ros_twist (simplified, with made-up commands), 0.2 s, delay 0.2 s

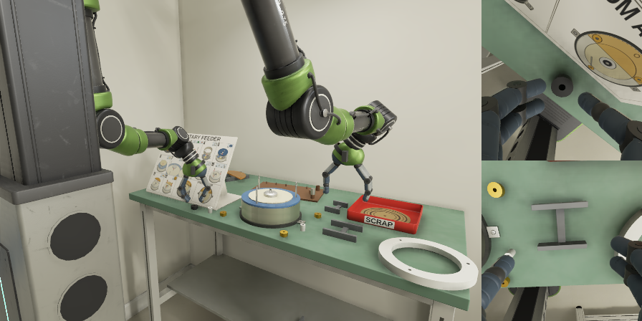R 588 -266 135, 0 -1 -100, 6 -100 1, 100, tips 0 -59 146, 12 58 147, -12 58 147. L 466 261 47, -3 4 -100, 59 -81 -5, 33, tips 0 26 145, 12 -24 147, -12 -25 146. Base. Camera -270 -506 409, 79 58 -20, 59 -80 -1

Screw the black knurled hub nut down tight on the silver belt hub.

right_twist: {linear: {x: 0.000, y: 0.000, z: 0.000}, angular: {x: 0.00, y: 0.00, z: 0.00}}
right_gripper: {position: 0.100}
right_thumb: {thumb_x: 0.000, thumb_y: 0.000, thumb_z: 0.000}
right_index: {index_x: 0.000, index_y: 0.000, index_z: 0.000}
right_middle: {middle_x: 0.000, middle_y: 0.000, middle_z: 0.000}
left_twist: {linear: {x: 0.004, y: -0.002, z: -0.067}, angular: {x: 0.00, y: 0.00, z: 0.00}}
left_gripper: {position: 0.033}
left_thumb: {thumb_x: 0.000, thumb_y: 0.000, thumb_z: 0.000}
left_index: {index_x: 0.000, index_y: 0.000, index_z: 0.000}
left_middle: {middle_x: 0.000, middle_y: 0.000, middle_z: 0.000}
cmd_vel: {linear: {x: 0.000, y: 0.000}, angular: {z: 0.00}}
